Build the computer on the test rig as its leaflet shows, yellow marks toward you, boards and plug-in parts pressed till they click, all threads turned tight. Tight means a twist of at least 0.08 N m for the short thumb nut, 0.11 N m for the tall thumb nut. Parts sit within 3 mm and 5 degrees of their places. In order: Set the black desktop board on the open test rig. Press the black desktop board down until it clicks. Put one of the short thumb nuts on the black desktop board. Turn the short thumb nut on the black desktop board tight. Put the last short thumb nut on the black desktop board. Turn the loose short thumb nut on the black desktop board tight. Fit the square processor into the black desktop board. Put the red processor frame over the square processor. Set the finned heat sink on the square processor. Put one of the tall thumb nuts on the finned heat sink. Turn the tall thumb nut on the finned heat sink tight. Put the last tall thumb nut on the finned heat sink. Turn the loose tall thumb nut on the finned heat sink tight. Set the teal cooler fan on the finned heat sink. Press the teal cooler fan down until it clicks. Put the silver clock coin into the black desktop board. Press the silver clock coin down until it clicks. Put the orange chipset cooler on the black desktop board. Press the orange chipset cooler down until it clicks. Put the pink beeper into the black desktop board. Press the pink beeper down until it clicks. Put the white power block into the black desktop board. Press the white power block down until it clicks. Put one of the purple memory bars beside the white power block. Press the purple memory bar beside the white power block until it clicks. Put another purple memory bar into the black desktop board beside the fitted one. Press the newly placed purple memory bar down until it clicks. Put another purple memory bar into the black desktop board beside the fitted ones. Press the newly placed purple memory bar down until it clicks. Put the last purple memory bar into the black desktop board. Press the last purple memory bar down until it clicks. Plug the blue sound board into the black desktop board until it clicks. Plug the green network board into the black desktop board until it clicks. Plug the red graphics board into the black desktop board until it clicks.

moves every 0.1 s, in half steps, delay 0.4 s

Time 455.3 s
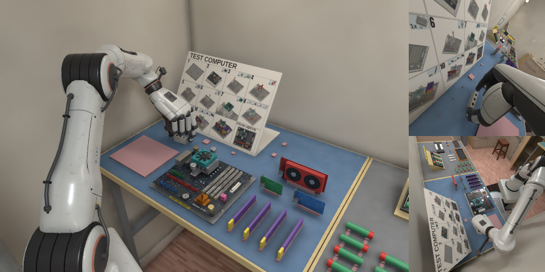C534 R469666488500600499588500453040t521524677i521609678m509562605r486557594l470555585e436569401

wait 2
Rt500506500i500494500
hold
Rt500506500i500494500
Rt500505500i500494500
Rt500505500i500494500
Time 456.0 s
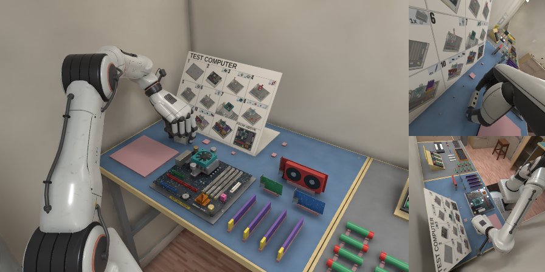C534 R469666488500600499588500453040t521524677i521609678m509562605r486557594l470555585e436568401

Rt500505499i500494499
Rt502515497i502485497m500500496r500500497l501501497
Rt502525494i503475493r500500496l501501496
Rt502528493i503473492m500500495r500500496
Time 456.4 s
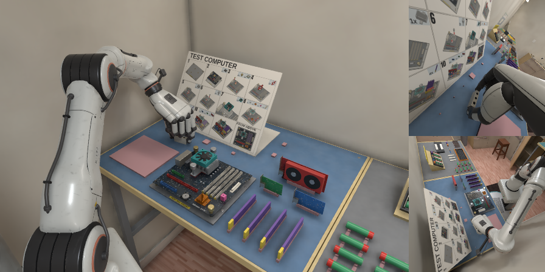C534 R469666488500600499588500453030t521530677i521602679m509562605r486557594l470555585e436568401

Rt502529493i503472492m500500495r500500496l501501496
Rr500500496
Rm500500496r500501496l501501497
Rm500500496r500501496l500501497
hold
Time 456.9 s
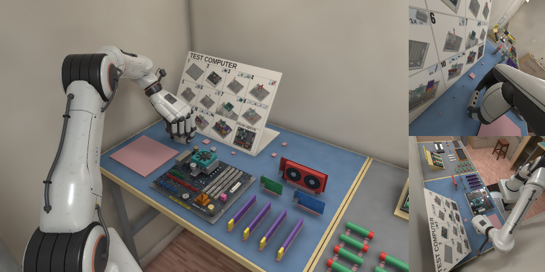C534 R469666488500600499588500453028t521531677i521600678m509562600r486557589l470556581e436568401

Rm500500496r500501496l500501497
R500488498
R500470498500502500500m500501497r499501497l500501497
R501448494500510500500
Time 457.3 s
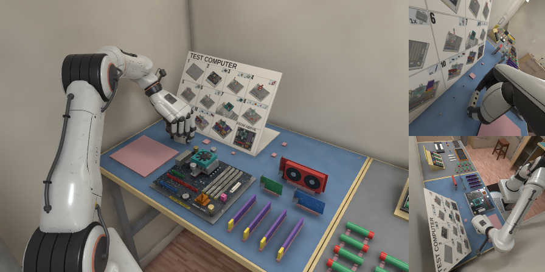C534 R469666488500600499588500453028t521531677i521600678m509562594r486558584l470558576e436568401

R505428489500520500500m500502498r499502498l500501499
R516418475500530500500
R528416455500538500500
R541432433500546500500
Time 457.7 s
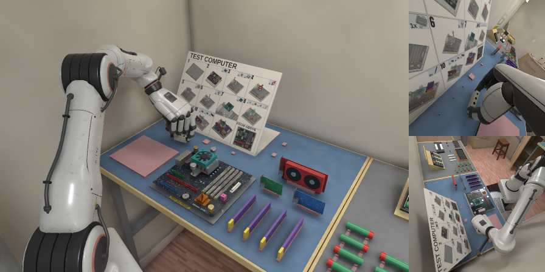C534 R469662488500600499587500451028t521531677i521600678m509562590r486559581l469559573e436567400

R551454417500554500500
R559474407498558502500
R560490405498560502500
R560498403496564501500
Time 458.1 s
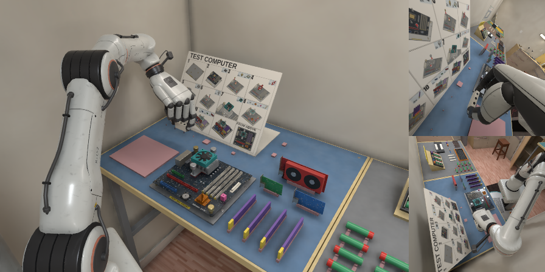C534 R473645481500600501573501432029t521531677i521600678m509564589r485560579l469560572e439564397

R561500401496566501500
R560500403498564502500
R560500403498562502500
R561500401496562501500
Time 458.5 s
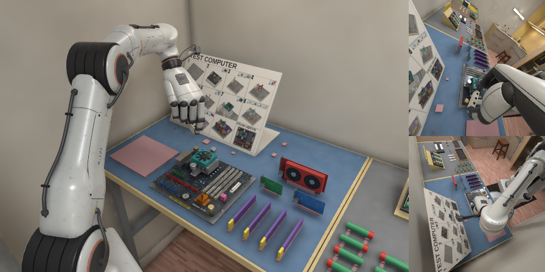C534 R486640462500600502537502407029t521531677i521600678m509564589r485560579l469560572e448558390

R561500401496560501500
R557508406498556500500
R557522408498552500500
R548540422498544502500
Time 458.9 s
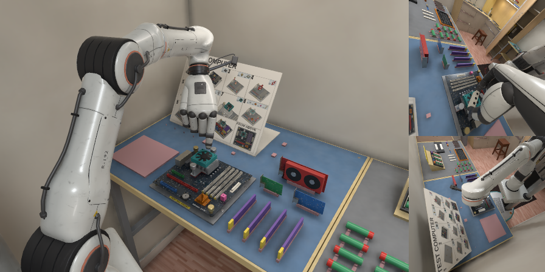C534 R499640442500600501490501400029t521531677i521600678m509564589r485560579l469560572e458555381

R530560447498534502500
R514562472498522500500
R505546489500512498500
R499526496t501529493
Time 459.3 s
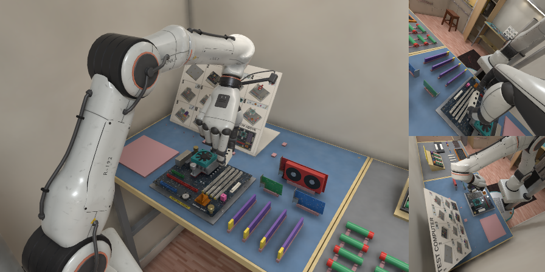C534 R513644423500600500451500413029t521531677i521600678m509564589r485560579l469560572e466553374

R498510498
R500500498500500500500
hold
hold
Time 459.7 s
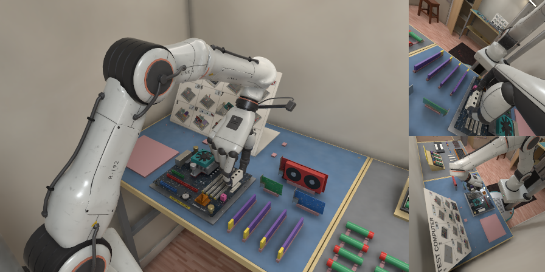C534 R515656418499600500438499421029t521531677i521600678m509564589r485560579l469560572e470555374

hold
hold
hold
hold
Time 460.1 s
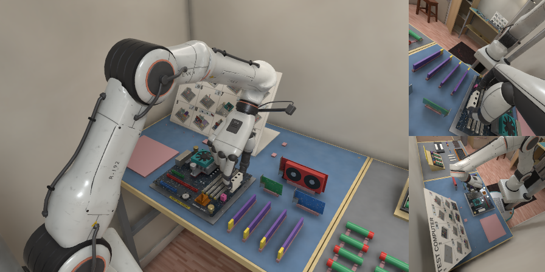C534 R516657418499600500438499421029t520531677i521600678m509564589r485560579l469560572e470555374

hold
R498506498
R498514500500500498500
R498516500
R498512498
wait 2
Rt502522495i504479495
Rt500508499i501493499
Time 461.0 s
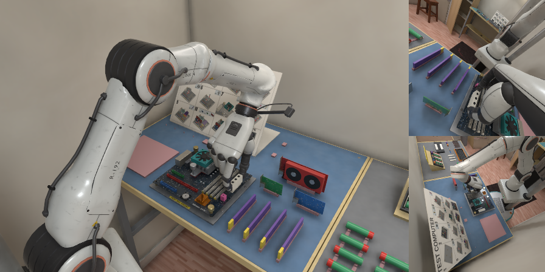C534 R515659418500600499438500421029t520531677i521600678m509564589r485560579l469560572e470556375

Rt500499500i499500500
Rt500499500i499501500
Rt500498500i500501500
Rt500498500i500502500
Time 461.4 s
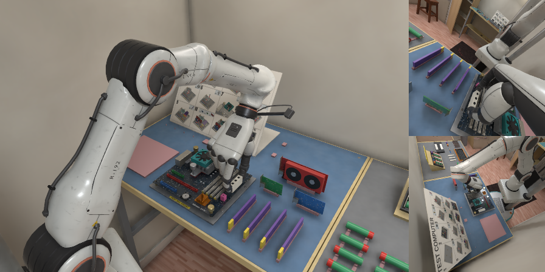C534 R515660418500600500438500421030t520531677i522600678m509564589r485560579l469560572e470556375

Rt500494500i500505500m500499503r500499502l500499502
Rt501496500i501505500m500499508r501496504l500500504
Ri501503500m500497510r500498508l500498505
Rt501500500m500499510r500499506l501497508
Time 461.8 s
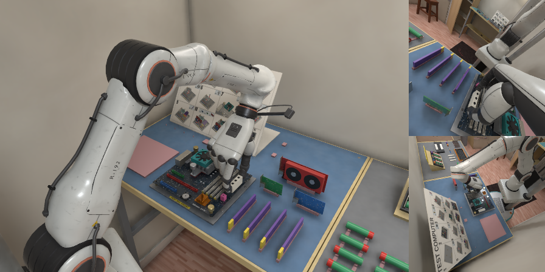C534 R516660418500600500438500421033t520529677i520603678m509564589r485560579l469560572e470556375

Rm500500508r500500504l501498505
Rr500500503
R498496498r500500503l501500502
R498482498m500500501r500500503l501500502
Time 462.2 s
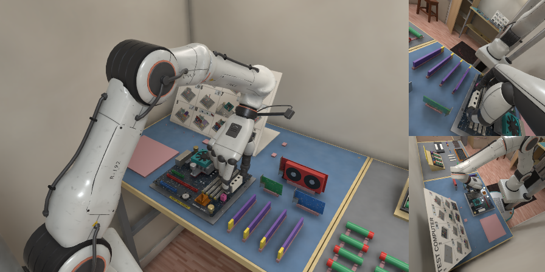C534 R516660418500600500438500421038t521525677i521608678m509561598r486557586l468558577e470556375

R498466498r500500503
R500462498500500500500r500500503l500499502
R500470498
R500484498
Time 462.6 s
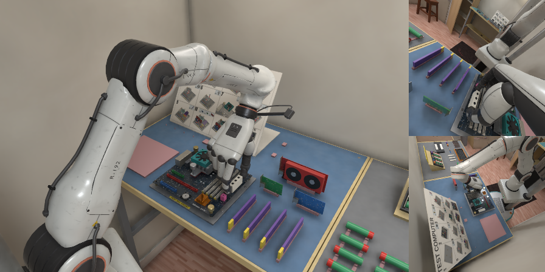C534 R515659418500600500438500421039t521525677i521608678m509562604r486557590l469556582e470555374

Rl501500500
hold
hold
hold
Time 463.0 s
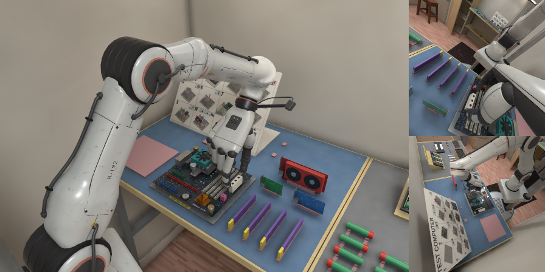C534 R515653418500600500438500421039t521525677i521608678m509562605r486557593l469556584e469554373

hold
Rt500506500i500495500
R500498500502500502500
Rt500506500i500495500
Rt500505500i500495500
Rt500505500i500495500
Rt500505500i500495500
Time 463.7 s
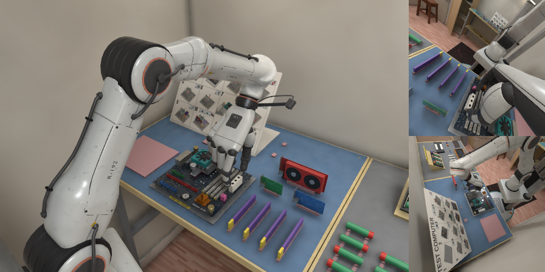C534 R515652418500600500438500421034t521528677i521605678m509562605r486557594l470556584e469554373

Rt500505500i500495500
Rt500505500i500495500
Rt500505500i500495500
Rt500505500i500494500
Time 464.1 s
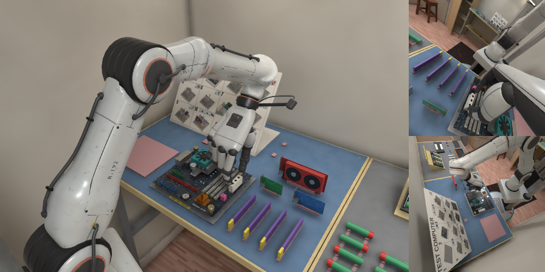C534 R516652418499600500438499421025t521534677i522599678m509562605r486557594l470556584e469554373

Rt500505500i500494500
R498500498t500505500i500494500
Rt500505500i500494500
Rt500505500i500494500
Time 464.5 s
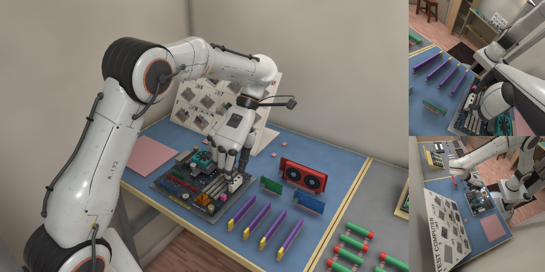C534 R516652418499600500438499421016t521540677i522593678m509562605r486557594l470556584e469554373

Rt500505500i501494500
Rt500505500i501494500
Rt500505500i501494500
R500500498t500505500i501494500
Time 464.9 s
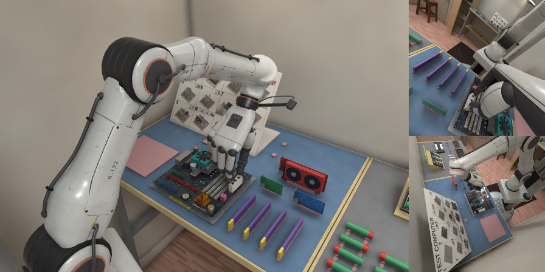C534 R515653418499600500438499421006t521547677i522586678m509562605r486557594l470556584e469554373

R500510498t500505500i501494500
R498520498t499506500
R498520498t500505498i501494498
R498520498t501519493i503481493m500500497r500500497l500500498
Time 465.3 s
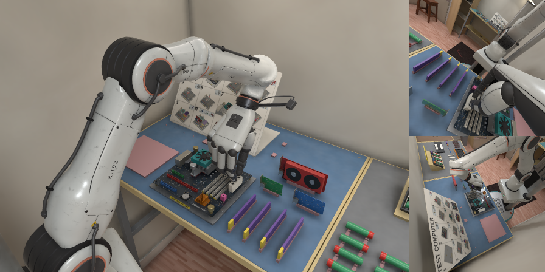C534 R515653418499600500438499421000t522553677i523578679m509562605r486557594l470556584e469554373

R498528498t503531487i505469486m500500495r500500496l500500496
R498532500t506547476i509454473r500500496l501500496
R496536499m500500495r500500496l501501496
R496542499500498502500i509455474m500500496r500500496l501501496
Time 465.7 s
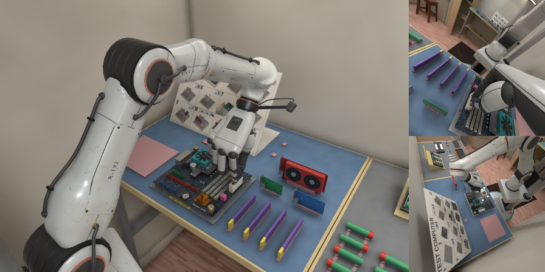C534 R516655418500600500438500421000t522557677i524574679m509562605r486557594l470556584e470555374

Rm500500496r500501496
Ri509456474m500500496r500501496l500501497
Rm500500496r500501496l500501497
Rm500500496r499501496l500501497
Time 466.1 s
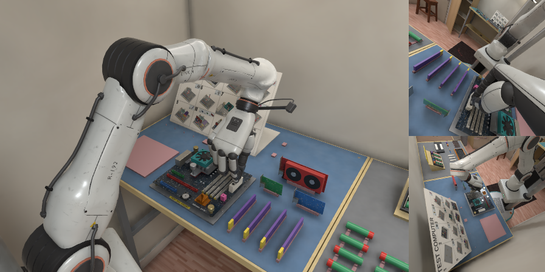C534 R516655418501600500438501422000t521559676i524572678m509562598r486557588l470556579e470555374

R500540500t506545477i509457475m500500497
R500530500t504533485i506469484m500500501r500500501l501500501
R498518500t502507496i501495496m500500509r500500505l500499502
R498502500t500489500i498514500m500498511r500499511l500498506
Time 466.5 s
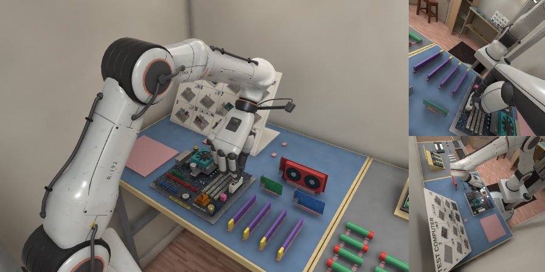C534 R516655418501600500438500421000t521558676i524572678m509562593r486558583l470558575e470555374

R498488500t500487501i498516501m499499510
R500478498m499501506
R500476498m500501503r500500503l500500502
Rl501500502
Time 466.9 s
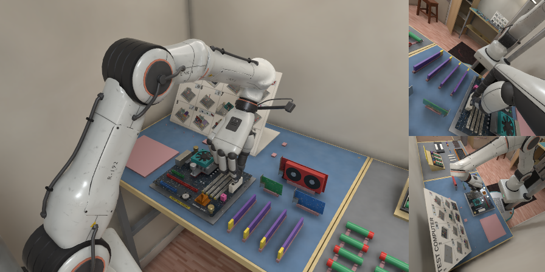C534 R515655418500600499439500421000t521557675i524573677m509562597r486558585l469557576e469555374

R498496498r500500501l501500502
Rl501500503
hold
hold
